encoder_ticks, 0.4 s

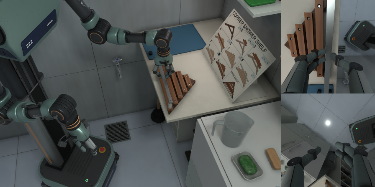R joints -10 2 127 -1 -103 -161, 398 -253 165, 24 -5 -97, -92 32 -25, 36, tips 0 -27 145, 12 26 147, -12 26 147. L joints 21 7 77 7 -97 27, 534 289 89, 2 0 -100, -88 -47 -2, 11, tips 0 15 145, 12 -14 146, -12 -13 146. Torso joints 905. Base. Camera 805 -671 1098, -26 60 -75, 94 34 -5
1935,2066,3498,2032,874,215,36,0,-27,145,12,26,147,-12,26,147,2286,2128,2929,2124,941,2351,11,0,15,145,12,-14,146,-12,-13,146,905,0,0,2048

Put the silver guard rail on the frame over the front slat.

1935,2067,3498,2032,874,215,36,0,-27,145,12,26,146,-12,26,146,2285,2127,2916,2123,955,2350,0,0,2,140,12,-4,143,-12,-4,143,905,0,0,2048
